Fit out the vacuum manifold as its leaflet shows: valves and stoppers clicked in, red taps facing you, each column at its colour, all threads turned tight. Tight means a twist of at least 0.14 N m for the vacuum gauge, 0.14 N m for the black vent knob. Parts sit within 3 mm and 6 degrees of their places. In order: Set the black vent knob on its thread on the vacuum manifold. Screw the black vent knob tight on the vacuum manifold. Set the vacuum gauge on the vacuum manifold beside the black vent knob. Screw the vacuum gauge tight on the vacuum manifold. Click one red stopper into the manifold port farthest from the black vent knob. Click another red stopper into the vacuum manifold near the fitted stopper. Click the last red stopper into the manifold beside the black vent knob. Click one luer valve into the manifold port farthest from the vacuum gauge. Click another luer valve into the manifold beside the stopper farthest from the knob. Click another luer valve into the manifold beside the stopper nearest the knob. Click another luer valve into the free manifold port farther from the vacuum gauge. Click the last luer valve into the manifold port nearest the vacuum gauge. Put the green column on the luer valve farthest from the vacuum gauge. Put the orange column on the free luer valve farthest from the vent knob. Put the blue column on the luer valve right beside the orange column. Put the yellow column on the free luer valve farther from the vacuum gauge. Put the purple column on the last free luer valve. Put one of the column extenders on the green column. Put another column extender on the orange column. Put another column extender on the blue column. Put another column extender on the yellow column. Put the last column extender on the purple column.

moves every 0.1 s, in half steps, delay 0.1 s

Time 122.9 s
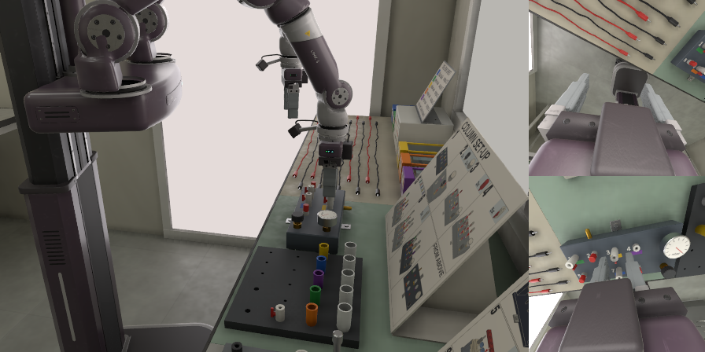C521 R538600485501600500477500403032e497488476 L521575568501600500506500400094e482459563

R461494397
R461496397
R460498398
R460500398
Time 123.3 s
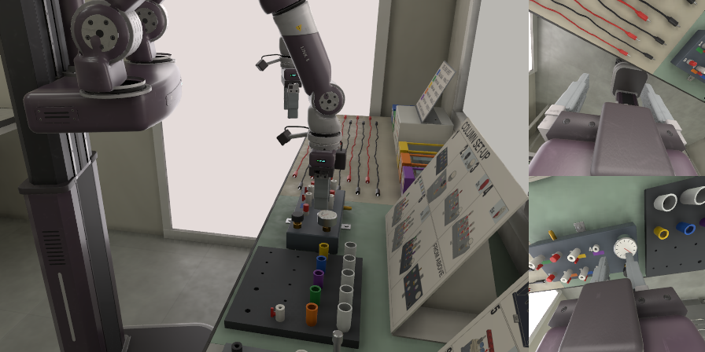C521 R530599462500600501477501403032e494481459 L521575568500600500506500400094e482459563

R460502398
R459502397
R461504397
R460506398
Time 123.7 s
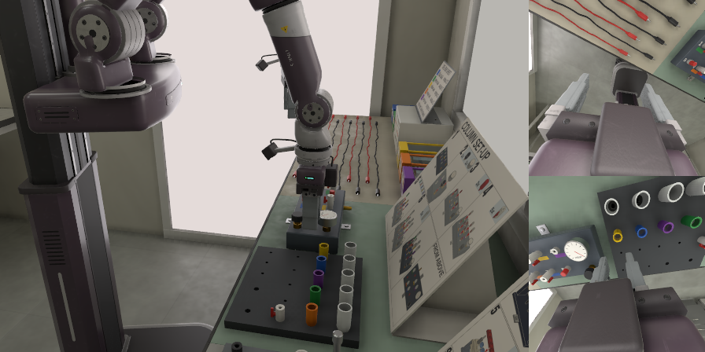C521 R522599441500600501478501403032e491480445 L521575568501600500506500400094e482459563

R460508398
R462510399
R463512398497500501500
R462516399
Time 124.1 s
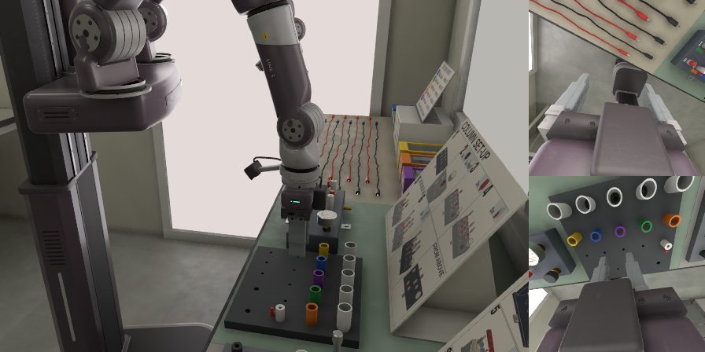C521 R514601420500600501477501403032e486482431 L521575568501600500506500400094e482459563

R462518402
R468520418
R475520440
R485512468
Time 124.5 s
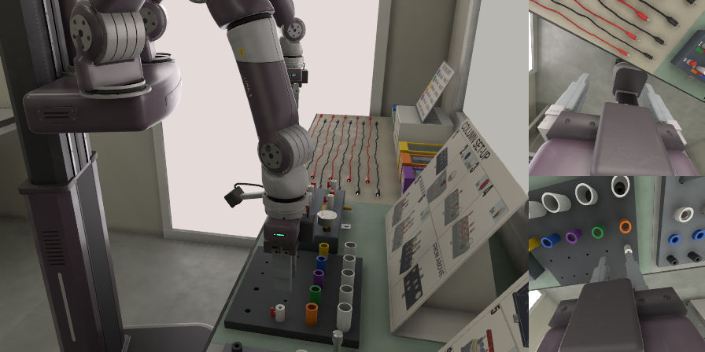C521 R508605402500600501478501403032e482487420 L521575568501600500506500400094e483459563

hold
hold
hold
R499526502
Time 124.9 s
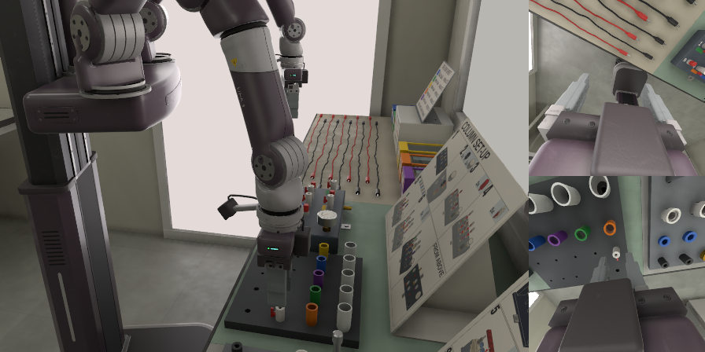C521 R507607399500600500477500403032e482488419 L521575568501600500506500400094e483460563

R499552502498498499500
R498552503
R499532502
R499514502500500500500
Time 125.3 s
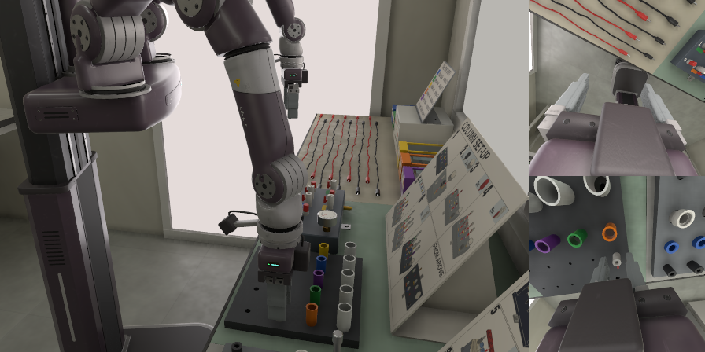C521 R507616399500600500478500402032e483496418 L522575568501600500506500400094e483459563

hold
hold
R496496502500500500468
hold
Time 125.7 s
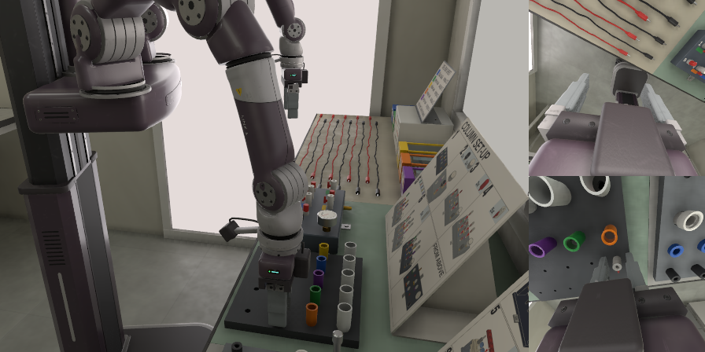C521 R507617399500600500478500402031e484497418 L521575568501600500506500400094e482459563

hold
hold
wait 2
R500474500
R503448507
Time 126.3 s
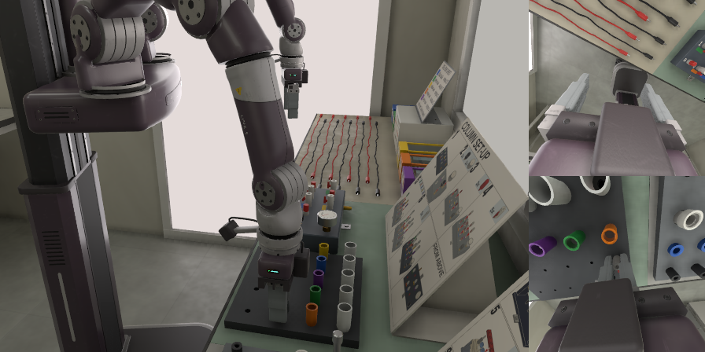C521 R507616399500600500478500402014e483495418 L521575568501600500506500400094e483460563

R513438538
R526442573
R535450594
R538456601
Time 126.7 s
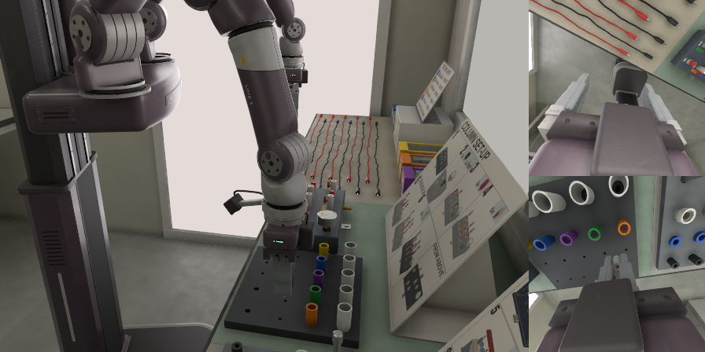C521 R510604409500600499478499402014e485484428 L521575568501600500506500400094e483460563

R537462602
R537466602
R539468603
R539472606
